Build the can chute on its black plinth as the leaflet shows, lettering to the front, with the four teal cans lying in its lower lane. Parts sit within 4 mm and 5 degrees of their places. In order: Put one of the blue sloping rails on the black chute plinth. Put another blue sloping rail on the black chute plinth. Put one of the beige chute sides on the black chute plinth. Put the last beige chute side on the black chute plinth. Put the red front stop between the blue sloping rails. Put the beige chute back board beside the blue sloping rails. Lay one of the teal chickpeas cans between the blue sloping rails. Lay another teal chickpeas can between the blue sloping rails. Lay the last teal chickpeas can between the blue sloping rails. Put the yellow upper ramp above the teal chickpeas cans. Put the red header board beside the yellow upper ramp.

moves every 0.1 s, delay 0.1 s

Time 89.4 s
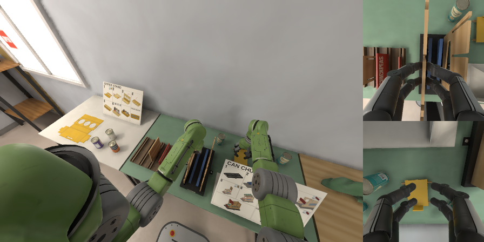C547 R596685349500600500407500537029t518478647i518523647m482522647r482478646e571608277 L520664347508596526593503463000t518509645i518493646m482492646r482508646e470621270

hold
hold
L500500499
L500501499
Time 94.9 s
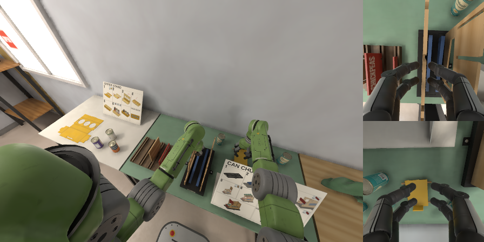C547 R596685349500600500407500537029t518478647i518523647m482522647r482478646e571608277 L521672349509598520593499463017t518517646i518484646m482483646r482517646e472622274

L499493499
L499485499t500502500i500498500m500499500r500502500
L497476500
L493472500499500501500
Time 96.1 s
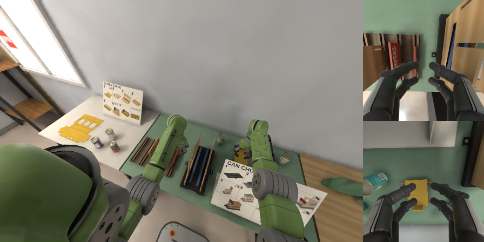C547 R596684349500600500407500537029t518478647i518523647m482522647r482478646e571607277 L495678352503600503592499462021t518518646i518482646m482481647r482519646e467621277

L481540500497501502500
L490534499
L497524499
L499516499
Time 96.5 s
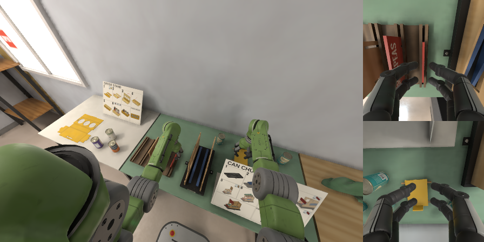C547 R596684349500600500407500537029t518478647i518523647m482522647r482478646e571607277 L489692352501600499592499461021t518518646i518482646m482481647r482519646e466625278

L500508499
hold
hold
L501505499500499501500
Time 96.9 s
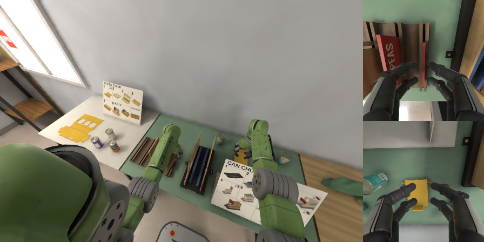C547 R596684349500600500407500537029t518478647i518523647m482522647r482478646e571607277 L489694352501600500592499461021t518518646i518482646m482481647r482519646e466626278

L501512498
L501520498
L501523499t500498500i500502500m500503500r500498500
L500520499t500496500i500504500m500505500r500496500
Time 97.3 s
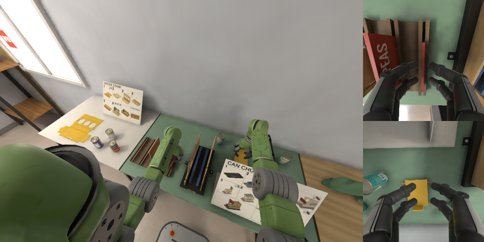C547 R596684349500600500407500537029t518478647i518523647m482522647r482478646e571607277 L490702352500600499593500462020t518518646i518482646m482482647r482519646e467628279

L500513499t500496500
Lt500496500i500504500m500505500r500496500
L500501499t500496500i500504500m500505500r500496500
Lt500496500i500504500m500505500r500496500
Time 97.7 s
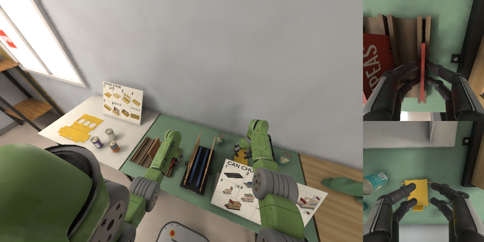C547 R596684349500600500407500537029t518478647i518523647m482522647r482478646e571607277 L490706352500600500593500462010t518513646i518487646m482488647r482514646e467629279

Lt500496500i500504500m500505500r500496500
Lt500496500i500504500m500505500r500496500
Lt500496500i500504500m500500499r500496500
Lt500501500i500500501m500500499r500495500
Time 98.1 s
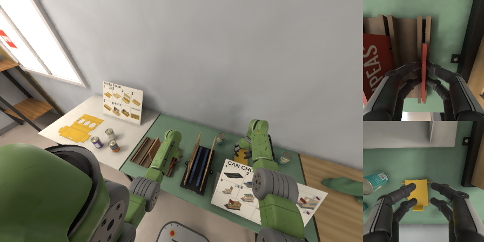C547 R596684349500600500407500537029t518478647i518523647m482522647r482478646e571607277 L490706352500600500592500462004t518509647i518490647m482490647r482510647e467629279

Lt500499500i500501500m500503499r500499500
Lt500493497i500512495m500514495r500491496
Lt500485493i500521489m500523489r500481490
Lt500482490i500527485m500528485r500475485
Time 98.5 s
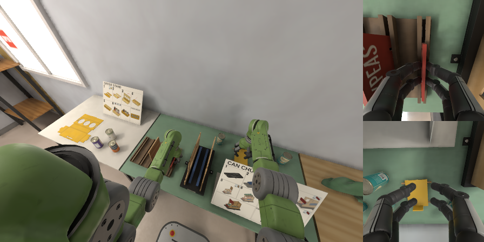C547 R596684349500600500407500537029t518478647i518523647m482522647r482478646e571607277 L490706352500600500593500462001t518508646i518491647m482491647r482509646e467629279

Li500525486
Lt500483491r500476486
hold
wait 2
L500491499
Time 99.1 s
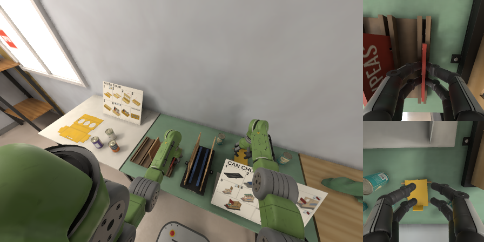C547 R596684349500600500407500537029t518478647i518523647m482522647r482478646e571607277 L490706352500600500592500462000t518508646i518492646m482492646r482508646e467629279

L500481498
L502467497500504500500
L504457495500508500500
L507454493499513501500
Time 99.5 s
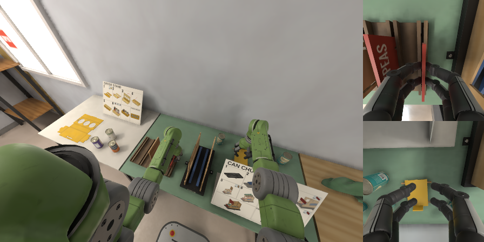C547 R596684349500600500407500537029t518478647i518523647m482522647r482478646e571607277 L491694351500600501590500457000t518508646i518492646m482492646r482508646e466626277

L509457491499517501500
L510460491498520500500e503489501
L509461491498520500500e503490501
L509462490499520500500
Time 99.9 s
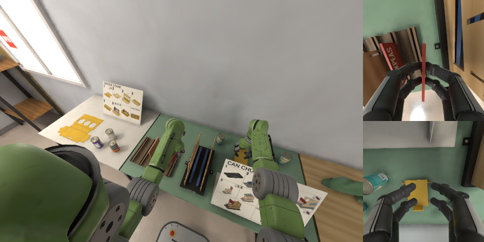C547 R596685349500600499407500537029t518478647i518523647m482522647r482478646e571607277 L495677348500600500576500435000t518508646i518492646m482492646r482508646e467621276

L508463487499520500500
L506464482500520500500
L504465477501520499500
L503468473502519498500e495495483
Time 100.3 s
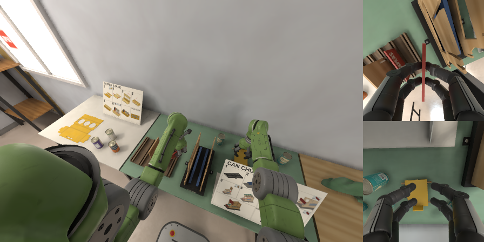C547 R596685349500600499407500537029t518478647i518523647m482522647r482478646e571607277 L497662341501600501555501417000t518508646i518492646m482492646r482508646e466617271

L505472471502519498500e494498482
L509480470502519499500e495499482
L513488469501520499500
L516498468500520500500
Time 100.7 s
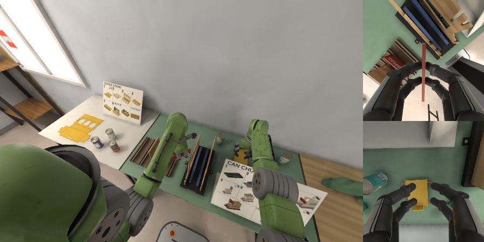C547 R596684349500600500407500537029t518478647i518523647m482522647r482478646e571607277 L501653330504600505531504405000t518508646i518492646m482492646r482508646e463616263

L518506468499520501500
L520516470499520501500
L520523473499519501500
L520528476499519502500m500527484r500477487
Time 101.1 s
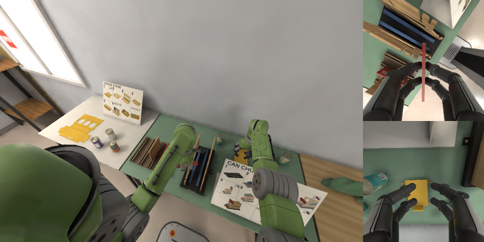C547 R596684349500600500407500537029t518478647i518523647m482522647r482478646e571607278 L509659318503600504503504400000t518508646i518492646m482492646r482508646e461619258

L519531478499520502500
L519534481499519502500
L517536486499519501500
L513537495498517501500
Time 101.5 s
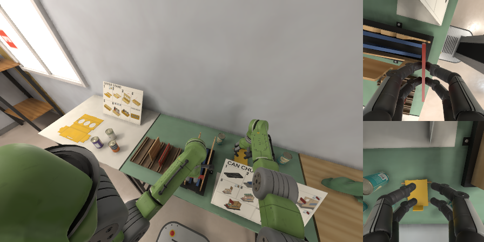C547 R596684349500600500407500537029t518478647i518523647m482522647r482478646e571607277 L516673310500600502475502403000t518508646i518492646m482492646r482508646e461626257

L507536503498514500500
L503529506499508500500
L500521504
L499513501
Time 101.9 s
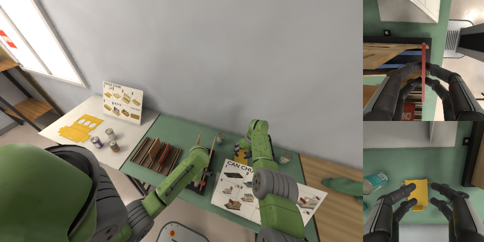C547 R596684349500600500407500537029t518478647i518523647m482522647r482478646e571607277 L519685311499600500462499407000t518508646i518492646m482492646r482508646e463631259

L499508499
hold
hold
hold
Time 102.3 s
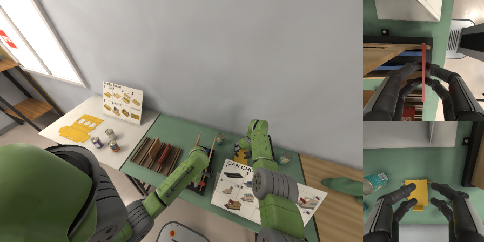C547 R596684349500600500407500537029t518478647i518523647m482522647r482478646e571607277 L519687312500600500463500407000t518508646i518492646m482492646r482508646e463632259

hold
L499500499500501499500
L498500499501502499500
L498501499501502499500
L499503499
